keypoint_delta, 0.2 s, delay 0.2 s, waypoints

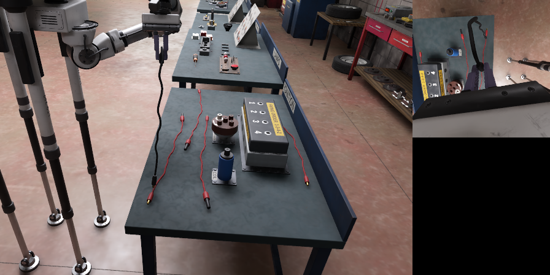R -121 304 952, 5 94 -34, -99 -1 -17, 13. Base. Camera 1502, 3 53 85, 100 -6 0

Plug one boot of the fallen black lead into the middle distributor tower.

R500500500487501498513501502 B500500500
